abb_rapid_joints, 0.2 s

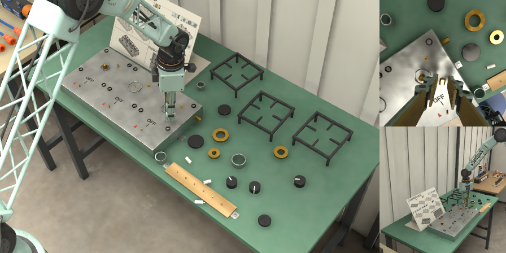R joints -5 43 103 7 38 -141, 773 83 100, -8 7 -99, -64 -77 0, 26. Torso joints 147. Camera 22 -810 1435, 43 46 -78, 67 -74 -6
MoveAbsJ [-4.5,42.7,103.5,6.8,38.4,-141.0], vmax, fine, tool0;
g_MoveTo 26.4;
Set_torso [147.0];

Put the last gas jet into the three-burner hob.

MoveAbsJ [-4.4,43.4,103.6,7.0,37.6,-140.8], vmax, fine, tool0;
